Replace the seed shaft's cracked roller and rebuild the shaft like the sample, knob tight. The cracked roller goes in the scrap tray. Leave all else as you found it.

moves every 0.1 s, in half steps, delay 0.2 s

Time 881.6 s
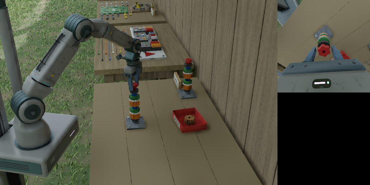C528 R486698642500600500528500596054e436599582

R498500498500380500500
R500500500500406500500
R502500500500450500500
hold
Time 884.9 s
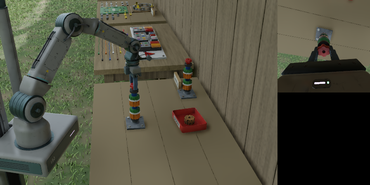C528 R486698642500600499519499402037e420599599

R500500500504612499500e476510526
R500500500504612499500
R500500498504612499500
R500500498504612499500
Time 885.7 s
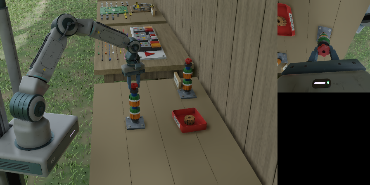C528 R486698642499600499402499480037e412604609

R500500498502612500500
R500500498500612500500
R500500498500590500500
R500500498500548500500
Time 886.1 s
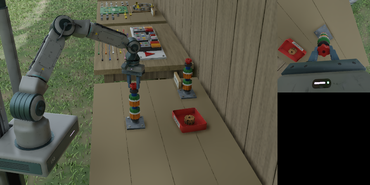C528 R486698642500600500417500556037e408608614

hold
hold
R500500498500500500517
hold
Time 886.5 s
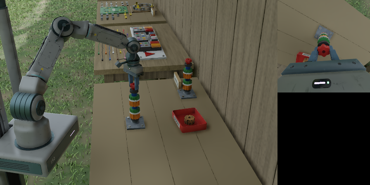C528 R486698642500600500438500578037e408609616

hold
hold
R500500500500492500500e496502503
R500500500500452498500e503494493
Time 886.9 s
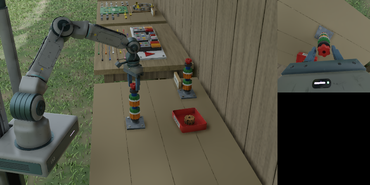C528 R486698642500600500438500579054e408609616

R500500500500410498500
R500500498500386500500
R500498498500380500500
R498498500500380500500
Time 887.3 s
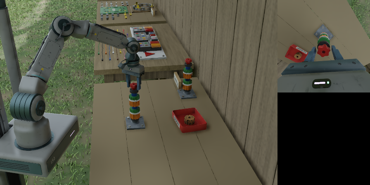C528 R486698642500600500408500538054e410607613

R500498500500380498500e519484477
R500500500500380500500
R500500500500380500500
R500500500500380498500
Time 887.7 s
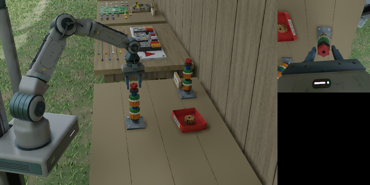C528 R486698642500600500410500457054e414603607

R500500498500380498500
R498500500498380498500
R500498500498382500500
R500498500500382500500e521492479
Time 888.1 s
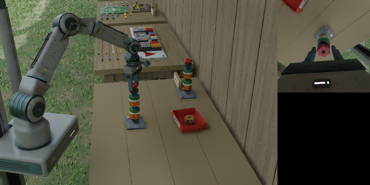C528 R486698642501600500472500404054e418600601

R500498498500380500500
R498500500500380498500
R500500500500380498500
R500500500500380500500
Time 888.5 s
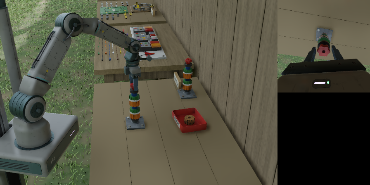C528 R486698642500600500553500415054e422598596

R500500498498380500500
R500500500498380498500
R500500500500380498500e519500479
R500498500500380500500
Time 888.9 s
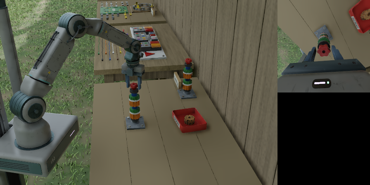C528 R486698642500600500598500482054e428598591

R500500500500380500500
R500500500500380498500
R500500498500382498500
R500498498500382498500
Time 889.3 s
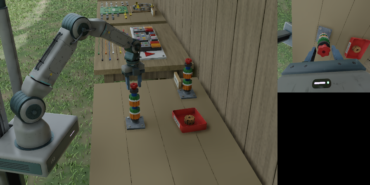C528 R486698642500600500579500562054e432598586

R500500500500380500500e521504479
R500500500500380500500
R500500500500380498500
R500500500500380498500
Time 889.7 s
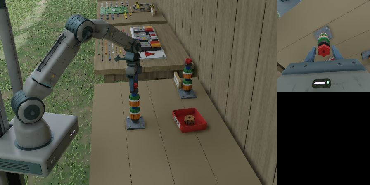C528 R486698642500600500507500600054e437599581

R500500498500388498500
R500500500500428500500
R500500500500470500500
R498500500
